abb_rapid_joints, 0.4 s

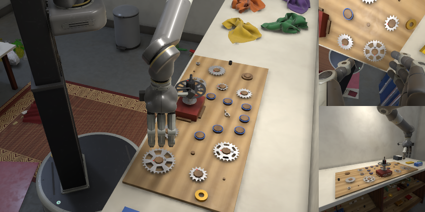R joints 17 83 -73 106 63 85 -42, 248 -489 162, 0 1 -100, -26 -96 -1, 96, tips 0 -61 176, 30 59 178, 0 59 178, -30 59 178. Torso joints 920. Base. Camera 22 -1268 924, 21 74 -64, 96 -28 -1
MoveAbsJ [17.3,83.0,-72.8,106.3,62.8,85.5,-41.7], vmax, fine, tool0;
g_MoveTo 96.5;
Set_thumb [0.0,-60.8,176.0];
Set_index [30.3,58.9,178.2];
Set_middle [0.0,59.0,177.8];
Set_ring [-30.3,58.9,178.1];
Set_torso [919.8];
Set_base [0.0,0.0,0.0];

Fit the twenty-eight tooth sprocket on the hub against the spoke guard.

MoveAbsJ [20.7,91.0,-67.3,101.8,73.3,80.1,-50.0], vmax, fine, tool0;
g_MoveTo 97.4;
Set_thumb [0.0,-60.9,175.9];
Set_index [30.3,58.9,178.1];
Set_middle [0.0,58.6,177.8];
Set_ring [-30.3,58.9,177.9];
Set_torso [921.2];
Set_base [-0.1,0.0,0.0];
